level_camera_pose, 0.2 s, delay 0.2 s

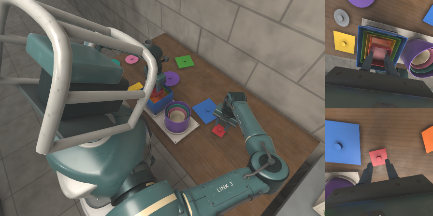R 269 753 407, 0 100 0, 77 0 -64, 36. L -48 676 583, 0 100 0, 62 0 -78, 32. Base. Camera 811, -2 83 56, 100 2 0
R567688352500600500577500436036 L488669396500600500562500422032 B500500500

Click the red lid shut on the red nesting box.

R567688352500600500577500436037 L488674396500600500562500422035
